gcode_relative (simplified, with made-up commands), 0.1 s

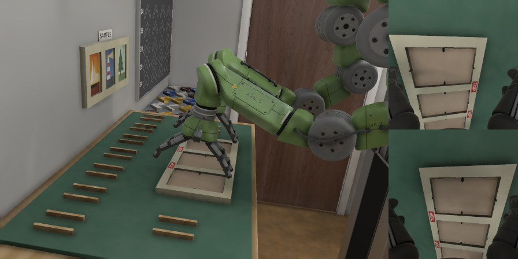R 451 -158 68, 14 0 -99, -99 2 -14, 126, tips 18 -101 127, 18 102 129, -18 102 128, -18 -102 129. L 456 91 69, 14 -1 -99, 99 -2 14, 126, tips 18 100 127, 18 -101 129, -18 -102 129, -18 102 129. Base. Camera 352 924 489, 12 -93 -35, -99 -15 7

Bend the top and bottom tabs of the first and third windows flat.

T1 G91 G1 X0.0 Y0.0 Z0.0 A0.2 B0.1 C0.0 S126.1
T1 M100 (thumb) 0.0 5.6 4.6
T1 M100 (index) 0.0 -6.2 4.2
T1 M100 (middle) 0.0 -6.2 4.2
T1 M100 (ring) 0.0 6.2 4.2
T2 G91 G1 X-0.5 Y-0.5 Z-0.3 A-0.1 B0.3 C0.0 S126.1
T2 M100 (thumb) 0.0 -6.0 5.4
T2 M100 (index) 0.0 6.5 4.5
T2 M100 (middle) 0.0 6.2 4.2
T2 M100 (ring) 0.0 -6.2 4.2
